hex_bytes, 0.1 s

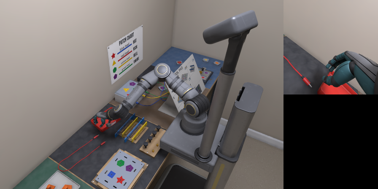R -264 986 902, -32 95 -1, -79 -25 56, 21, tips 12 23 105, 20 56 105, 5 56 105. Base. Camera 1093, 0 64 77, 100 1 0

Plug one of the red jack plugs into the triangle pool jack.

7F27EE83F8157E1866BDB800800800800800800800800800800800800
